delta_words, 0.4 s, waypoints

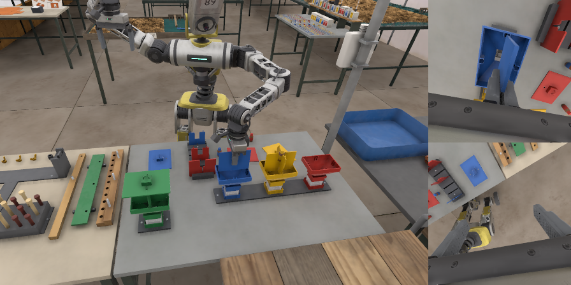R -379 334 1047, 0 100 0, -99 0 12, 110. L 95 654 728, 0 100 0, -17 0 99, 3. Base. Camera 1651, 2 61 79, 100 -3 0

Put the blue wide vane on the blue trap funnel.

R right 0 L down 12 away 1 close 3 B500500500
